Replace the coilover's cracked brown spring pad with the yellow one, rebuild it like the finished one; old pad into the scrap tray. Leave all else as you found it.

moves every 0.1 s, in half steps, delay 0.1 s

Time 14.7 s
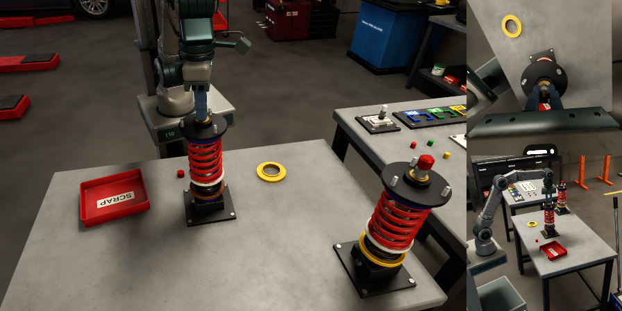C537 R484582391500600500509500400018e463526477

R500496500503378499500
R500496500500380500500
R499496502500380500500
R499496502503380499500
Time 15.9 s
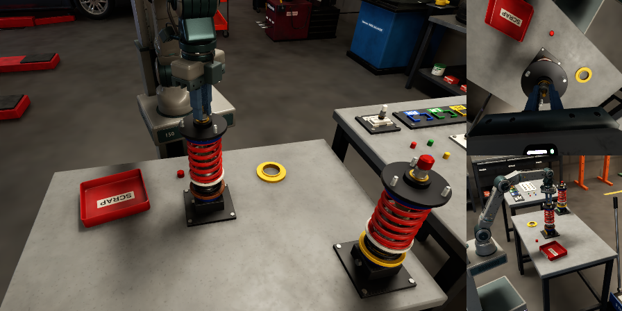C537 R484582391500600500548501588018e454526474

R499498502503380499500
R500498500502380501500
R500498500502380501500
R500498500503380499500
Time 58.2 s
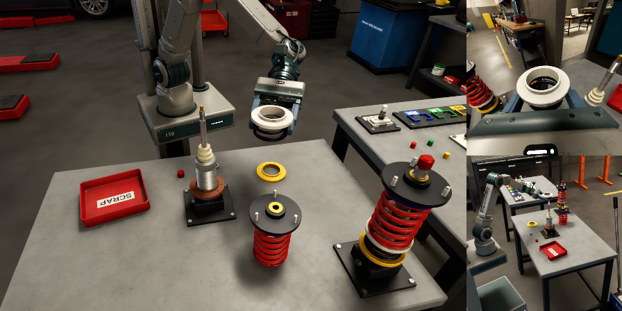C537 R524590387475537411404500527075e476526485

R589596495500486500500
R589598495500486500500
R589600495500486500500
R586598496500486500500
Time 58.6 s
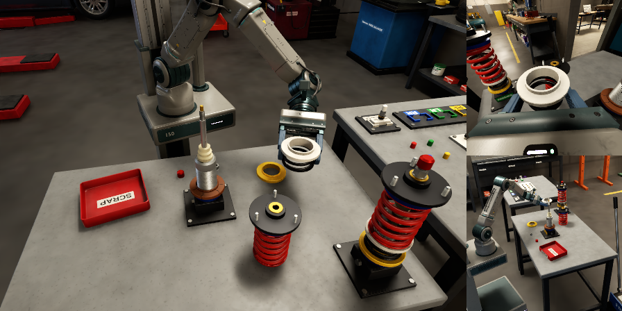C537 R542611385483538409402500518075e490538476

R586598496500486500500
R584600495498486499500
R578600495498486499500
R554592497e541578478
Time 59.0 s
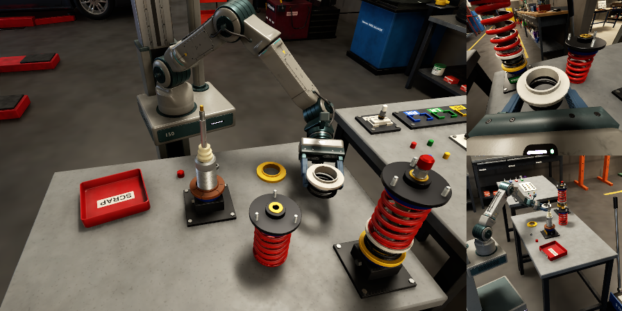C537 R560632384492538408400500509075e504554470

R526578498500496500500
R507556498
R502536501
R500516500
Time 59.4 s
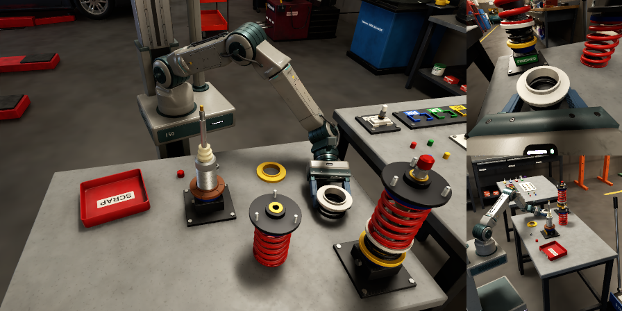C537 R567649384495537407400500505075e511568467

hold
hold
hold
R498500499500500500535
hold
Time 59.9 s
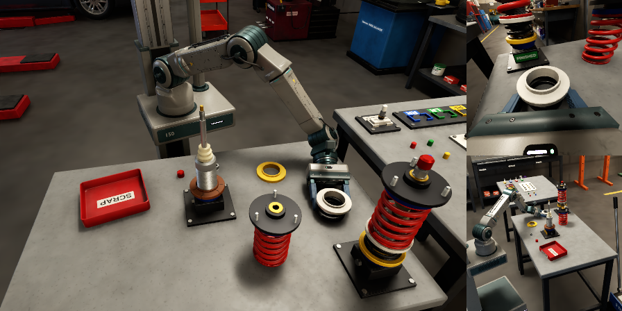C537 R567651384496537407400500505075e511569467

hold
hold
hold
hold
R501474515
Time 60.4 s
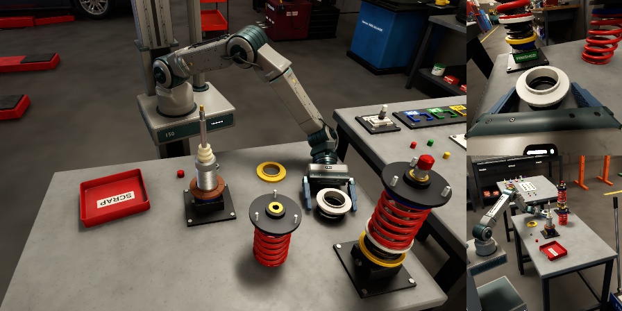C537 R567651384496537407400500505110e511569467

R499446527502500501500
R490416535504504499500
R470410532506510500500
R432430532511516499500
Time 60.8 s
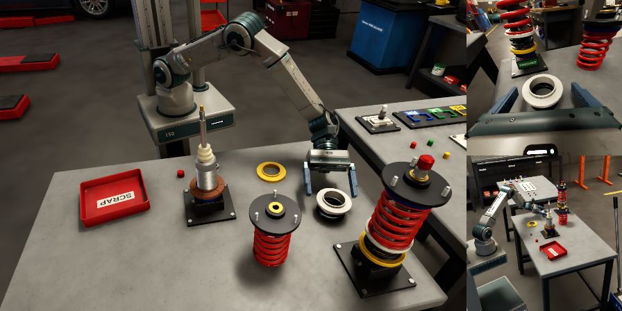C537 R566639389494539408400500506110e509561470

R393462529513520498500
R373486526516522497500e432432506
R368492526516522497500e432438506
R369494529516520497500e433442511
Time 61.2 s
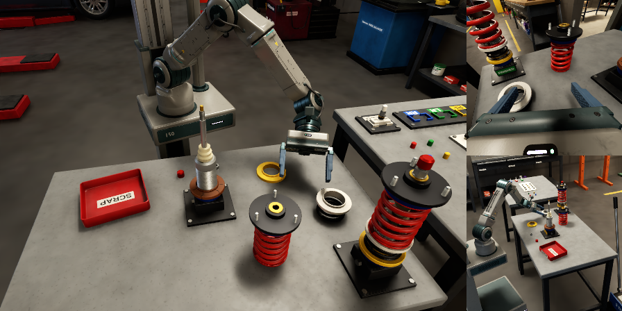C537 R545631395483548414402500519110e497546474

R368496528514520496500
R368496528514522496500
R368496528514522496500
R369496529514522496500
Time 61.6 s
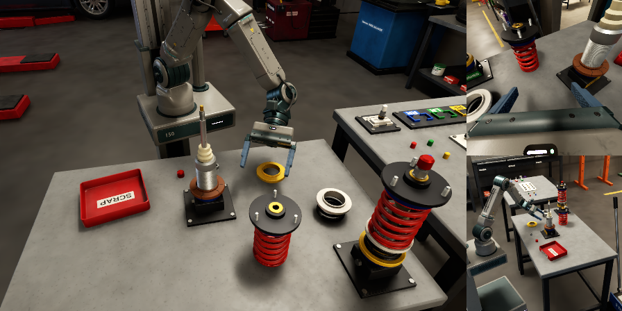C537 R519630401473556422406501533110e484534477

R372498521514520496500
R382506491512518496500
R395516460508512496500
R423522440505508498500
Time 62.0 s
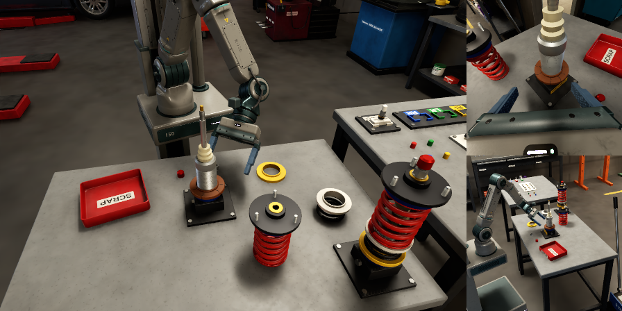C537 R494630402466563431411500545110e472526481

R451520439
R473514450
R483508464
R491502482
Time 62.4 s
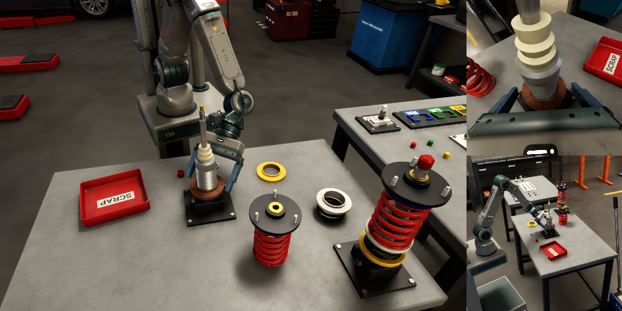C537 R484634391464565432412500547110e469528475

R498500493
hold
hold
hold
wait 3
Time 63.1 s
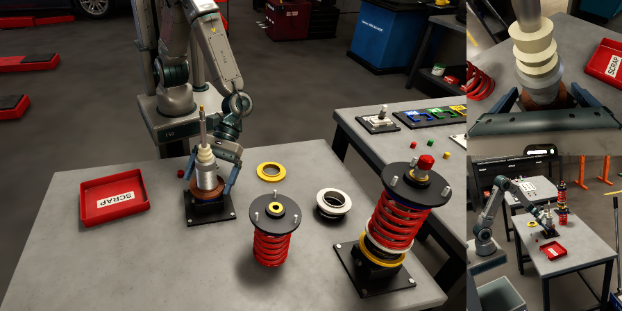C537 R483634389464564432412500547110e468529474

R502502501500498500460
R502502501500498500460
R500502500500500500460
R500500500500500500490
R500500500500500500490
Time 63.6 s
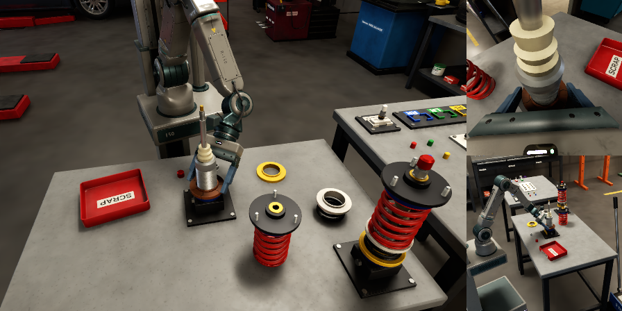C537 R483634389465564432411500546091e468529474

R500500500500500500490
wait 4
R500470500
R500438500
R500408500
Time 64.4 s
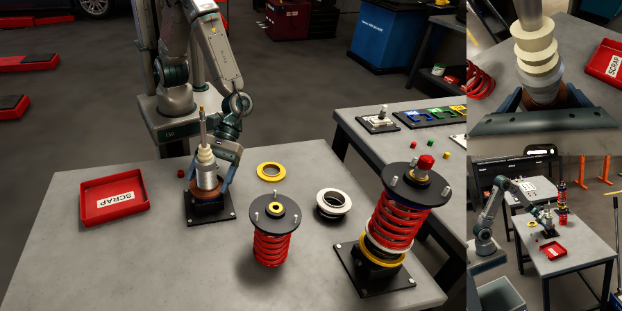C537 R483633389465564432411500546091e468528475

R498400499
R498390499
R498384499
R500376500
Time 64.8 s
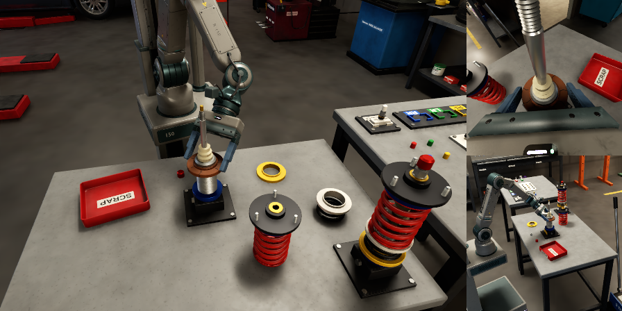C537 R483612389465564432411500546091e461522486

R500370500
R500364500
R496366501499502502500
R471376511499508502500
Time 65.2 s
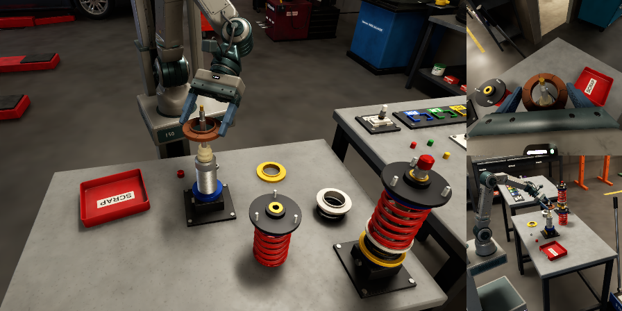C537 R483586389465565432411500546091e456517497

R439398523500514500500
R402450532500522500500
R383506532500528500500
R387560522499532502500
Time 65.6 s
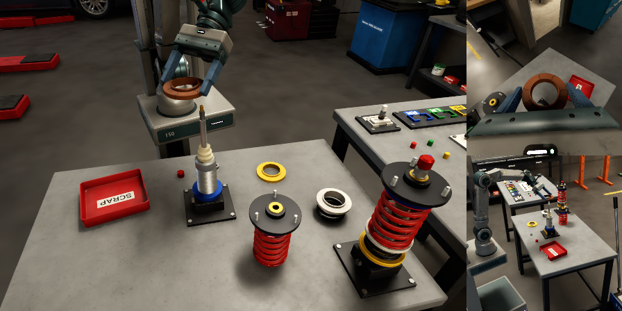C537 R472566394459565435416500554091e451514506

R400588514500530500500
R414608504500528500500
R421614502500526500500
R426618500500526500500
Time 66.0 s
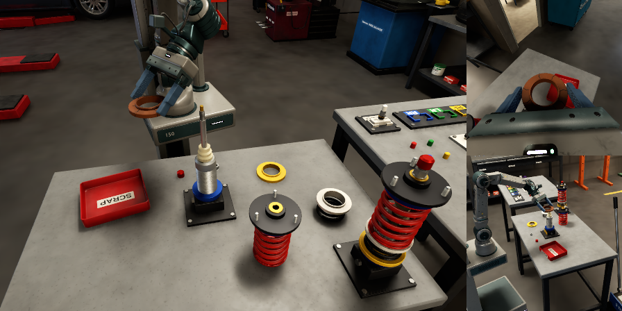C537 R451582397446564445429500570091e449514505

R428618501500524500500
R430618499500524500500
R430618501500524500500e503528417
R430616499500524500500
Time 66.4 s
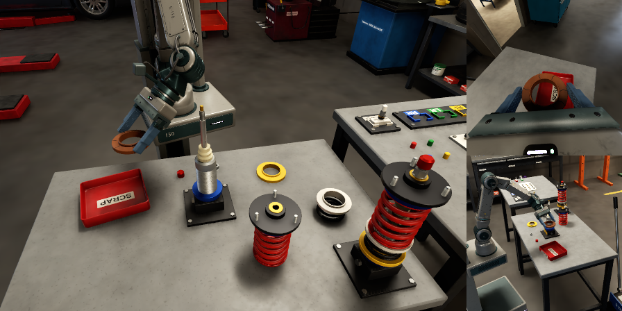C537 R436606397437564456442500582091e451518492

R432612500500524500500
R445594500500520500500
R460570501500514500500
R476536502
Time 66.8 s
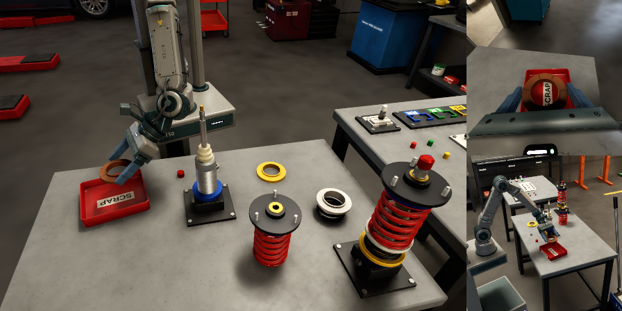C537 R422629396431564467457500590091e452526474

R491512501500502500500
hold
hold
hold
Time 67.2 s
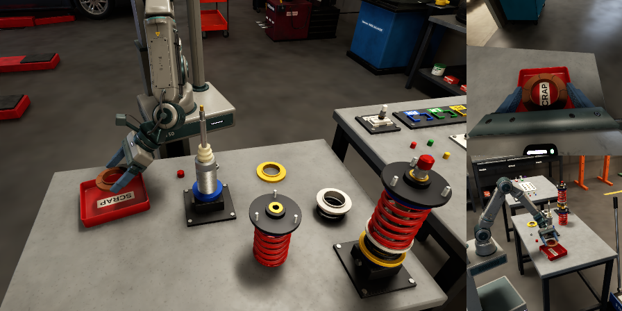C537 R419634397430564469460500591091e452528470

hold
hold
R491510495503500492500
R481524489507500486500
R469542485510500478500
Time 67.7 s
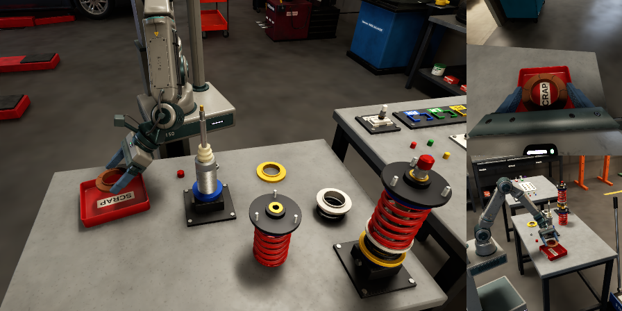C537 R418635396432567470460500591091e451528470

R472556484510500476500
R481558489508500484500
R493552496
R500540500
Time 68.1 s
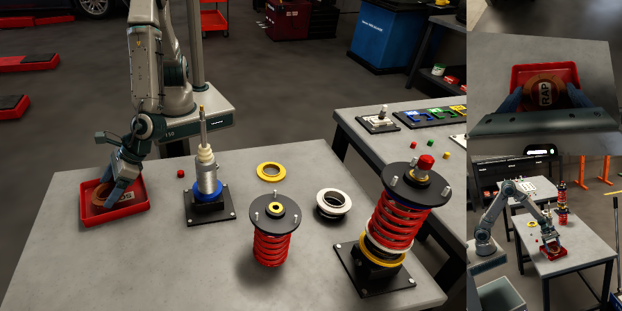C537 R413646393441577474460500591091e446531464

R499528502
R500514500
hold
hold
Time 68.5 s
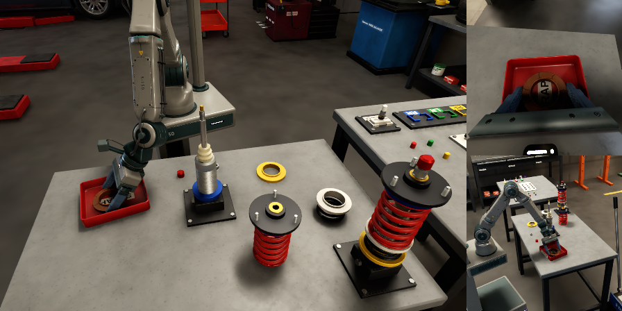C537 R413651393441576474460500591091e447534461

hold
R500500500500500500510
R500500500500500500508
hold
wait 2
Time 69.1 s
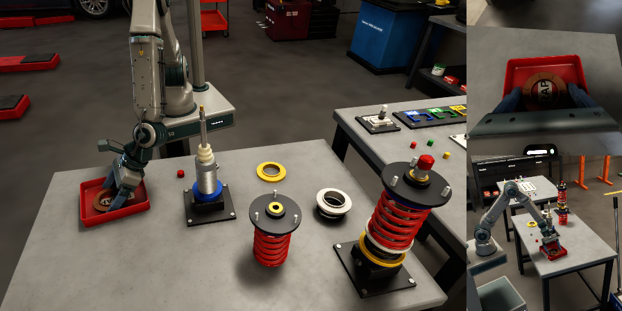C537 R413651393441576474460500591099e447534461

hold
R499470502
R505440504500500500512
R533426516500492500500
R567436527499480502500
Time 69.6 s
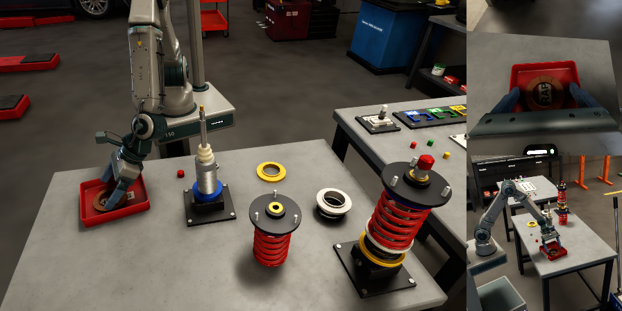C537 R414643394441576473459500591110e446531464

R596450540499472504500
R611464547498468506500
R617472549498468506500
R619474547497466503500
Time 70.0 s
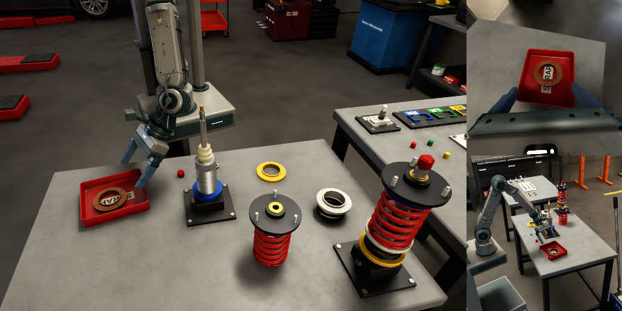C537 R434633402446574461442500581110e451523479

R619478547497466503500
R620482546497466503500
R623486542497466503500
R625492541497466503500
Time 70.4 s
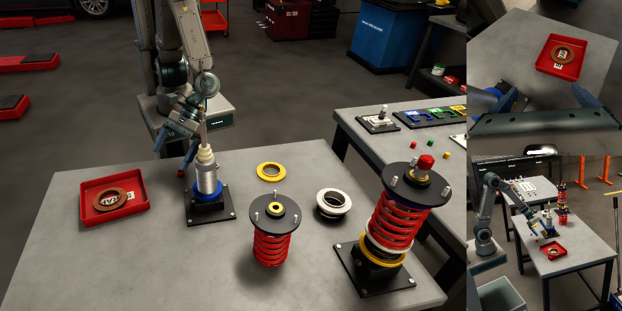C537 R459629412455572447424500565110e455519490

R627498537495466502500
R627504535495466502500
R629508532495466502500
R629512530495466502500
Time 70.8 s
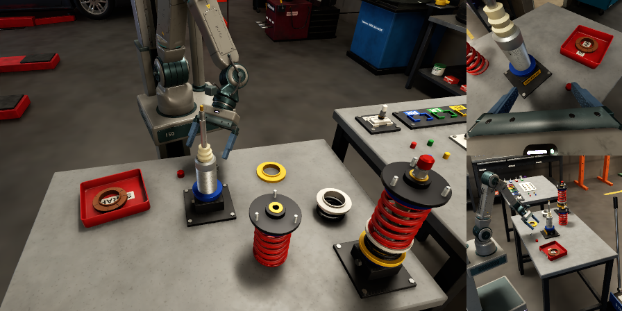C537 R485629420468569435411500545110e461519493

R630518528496466501500e544520477
R630520528496466501500
R631522526496466501500
R627520525496466501500
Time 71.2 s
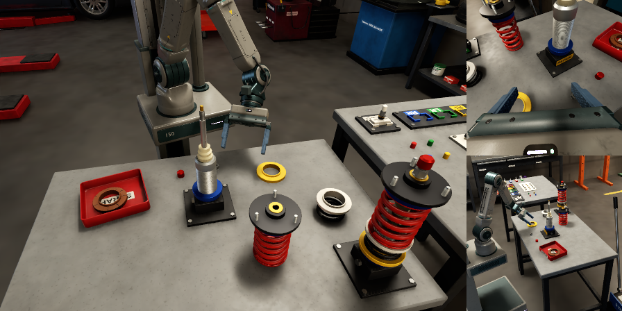C537 R512632426483566427402500522110e470522489

R605516521496472501500
R575512515498480499500
R541506510498490499500
hold
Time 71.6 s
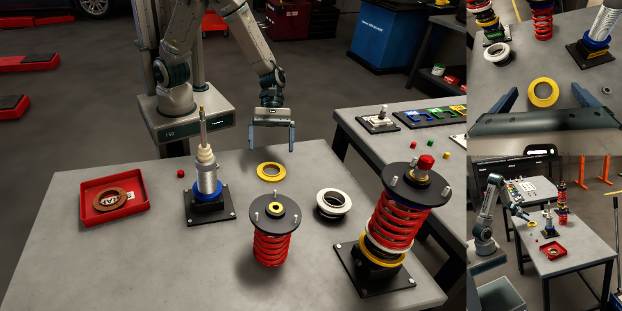C537 R532635430496565424400500505110e480528486

R502500501500498500500
R498500499
hold
hold
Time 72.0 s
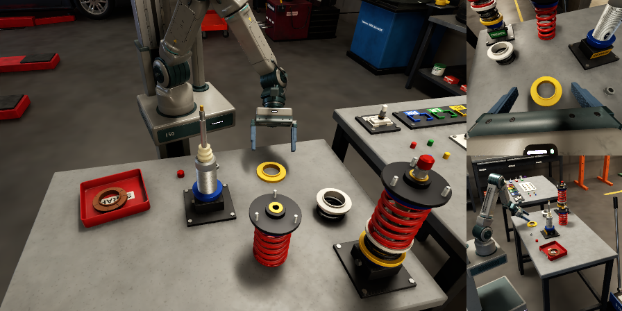C537 R532635430497564423400500504110e481528486

hold
R498524487
R496550475
R494564468
R495558473
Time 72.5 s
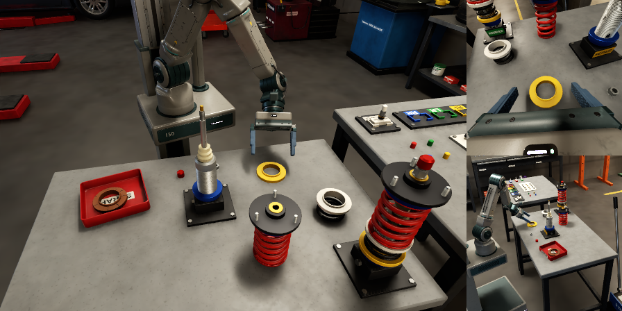C537 R532640428497564423400500504110e483531483

R496548480
R499540485
R499522491
hold
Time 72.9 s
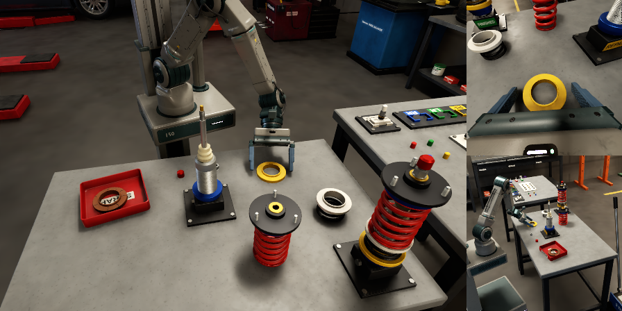C537 R531651423497564423400500504110e489537476

hold
R501502498500500500460
R501502498500500500460
R498502499500502500460
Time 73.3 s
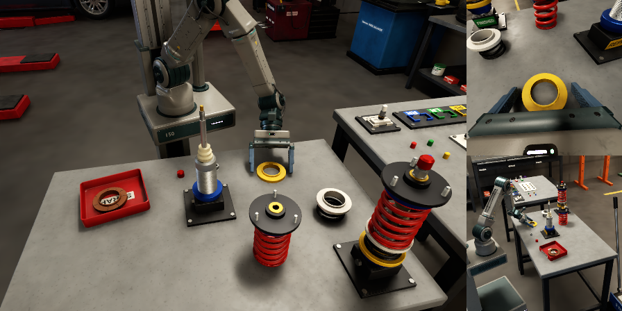C537 R531651423498564423400500503096e489538476

R498502499502502501490
R498502499502500501490
R498502499500500500490
hold
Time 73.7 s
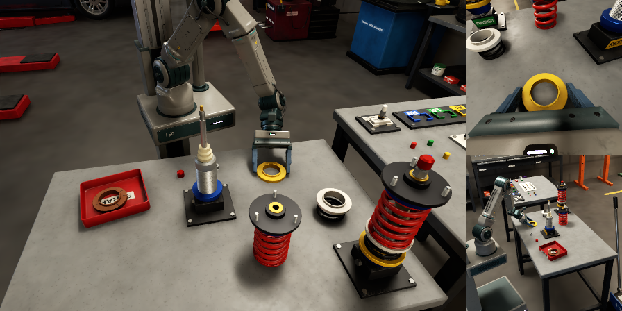C537 R531651423497564423400500504091e489538476

hold
hold
hold
R498470499
R496436494
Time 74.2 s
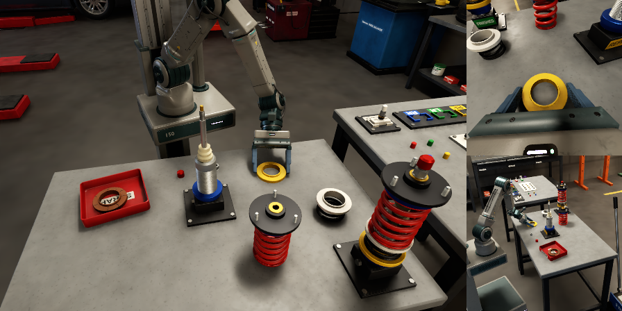C537 R531651423497564423400500504091e489538476

R485400482500506500500
R473386467500510500500
R466378457500514500500e429450539
R463378453500514500500
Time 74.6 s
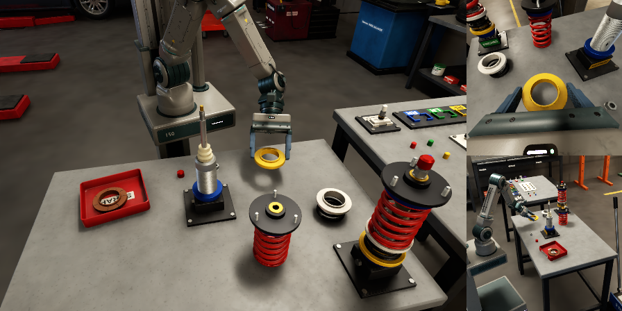C537 R527631418494564424400500509091e479528483

R462380451499516502500
R462380451500516500500
R462382451500516500500
R460382450500514500500
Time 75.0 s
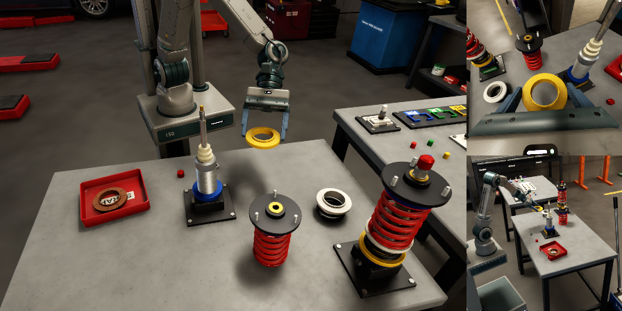C537 R520606408485565425402500520091e467521491

R462382451499514502500
R457380451497516501500
R449384451498518499500
R439392451500518500500
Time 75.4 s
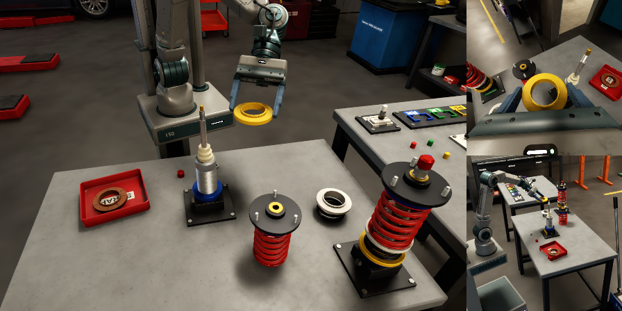C537 R511582398477564427405500530091e461518495

R416414456500518500500
R398446465499518502500
R393500480497518501500
R408558491500514500500
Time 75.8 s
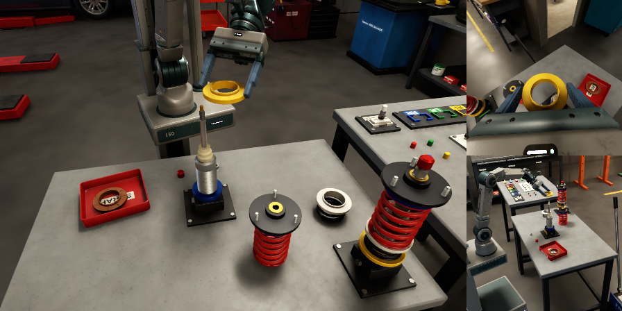C537 R493567390468564431409500542091e456517497

R443602499
R477622500500502500500
R497634501
R502632501
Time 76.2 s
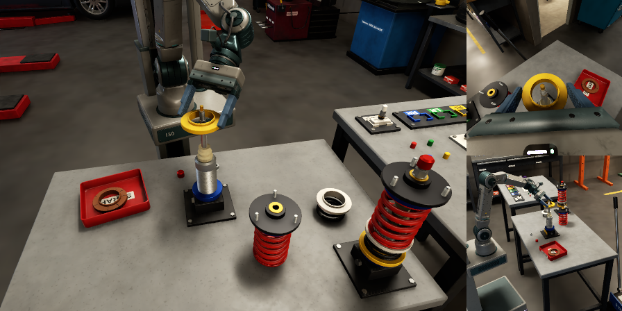C537 R483588389465564432411500546091e455517496

R499612502
R499590502
R499574502
R500568500e513518462
